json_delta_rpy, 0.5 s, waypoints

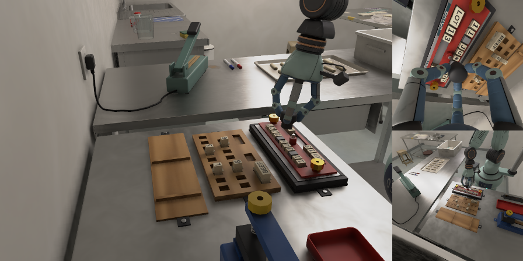R 298 -133 100, 21 6 -98, 97 7 21, 31, tips 0 -24 146, 20 12 146, -20 12 145. Base. Camera 560 527 420, -6 -89 -46, -100 8 -3

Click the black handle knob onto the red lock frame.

{"arm": {"position": {"x": -15.6, "y": 3.5, "z": -8.9}, "rotation": {"roll": 0.2, "pitch": 0.6, "yaw": 1.0}, "grip": 0.12, "thumb": {"thumb_x": 0.0, "thumb_y": 14.0, "thumb_z": -6.0}, "index": {"index_x": -15.9, "index_y": -11.1, "index_z": -8.0}, "middle": {"middle_x": 15.0, "middle_y": -7.9, "middle_z": -7.0}}}
